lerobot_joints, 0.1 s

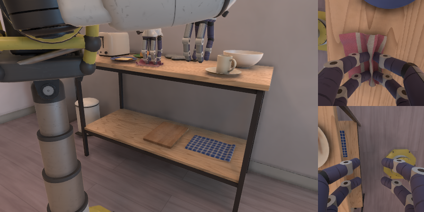R joints 99 20 -82 98 -80 100 47, 631 -55 1020, 0 0 -100, -85 -53 0, 56, tips 30 -41 235, 29 41 234, -29 41 235, -29 -41 234. L joints -47 131 42 109 -67 71 84, 640 431 927, -1 -1 -100, 77 64 -1, 2, tips 30 14 235, 29 -13 235, -29 -11 235, -29 17 235. Torso joints 570. Camera 6 -818 1140, 45 82 -36, 88 -48 3
{"right_j1.pos": 99.1, "right_j2.pos": 20.4, "right_j3.pos": -82.0, "right_j4.pos": 97.5, "right_j5.pos": -79.9, "right_j6.pos": 100.2, "right_j7.pos": 46.8, "right_grip.pos": 28, "right_thumb_x.pos": 29.7, "right_thumb_y.pos": -40.7, "right_thumb_z.pos": 234.6, "right_index_x.pos": 29.5, "right_index_y.pos": 40.8, "right_index_z.pos": 234.3, "right_middle_x.pos": -29.5, "right_middle_y.pos": 40.7, "right_middle_z.pos": 234.7, "right_ring_x.pos": -29.5, "right_ring_y.pos": -40.6, "right_ring_z.pos": 234.4, "left_j1.pos": -47.2, "left_j2.pos": 131.1, "left_j3.pos": 42.2, "left_j4.pos": 108.7, "left_j5.pos": -66.9, "left_j6.pos": 70.5, "left_j7.pos": 83.8, "left_grip.pos": 1, "left_thumb_x.pos": 29.7, "left_thumb_y.pos": 13.7, "left_thumb_z.pos": 234.7, "left_index_x.pos": 29.5, "left_index_y.pos": -13.4, "left_index_z.pos": 234.9, "left_middle_x.pos": -29.5, "left_middle_y.pos": -11.1, "left_middle_z.pos": 234.7, "left_ring_x.pos": -29.5, "left_ring_y.pos": 16.5, "left_ring_z.pos": 234.7, "t1.pos": 569.6}

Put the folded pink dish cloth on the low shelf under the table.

{"right_j1.pos": 99.2, "right_j2.pos": 20.5, "right_j3.pos": -81.9, "right_j4.pos": 97.7, "right_j5.pos": -79.9, "right_j6.pos": 100.2, "right_j7.pos": 46.9, "right_grip.pos": 28, "right_thumb_x.pos": 29.7, "right_thumb_y.pos": -41.6, "right_thumb_z.pos": 234.4, "right_index_x.pos": 29.5, "right_index_y.pos": 41.3, "right_index_z.pos": 234.8, "right_middle_x.pos": -29.5, "right_middle_y.pos": 40.9, "right_middle_z.pos": 234.9, "right_ring_x.pos": -29.5, "right_ring_y.pos": -41.0, "right_ring_z.pos": 234.4, "left_j1.pos": -45.8, "left_j2.pos": 130.9, "left_j3.pos": 42.5, "left_j4.pos": 109.0, "left_j5.pos": -66.0, "left_j6.pos": 71.7, "left_j7.pos": 82.3, "left_grip.pos": 0, "left_thumb_x.pos": 29.7, "left_thumb_y.pos": -11.3, "left_thumb_z.pos": 222.3, "left_index_x.pos": 29.5, "left_index_y.pos": 22.8, "left_index_z.pos": 216.3, "left_middle_x.pos": -29.5, "left_middle_y.pos": 23.1, "left_middle_z.pos": 216.4, "left_ring_x.pos": -29.5, "left_ring_y.pos": -18.6, "left_ring_z.pos": 217.3, "t1.pos": 569.5}
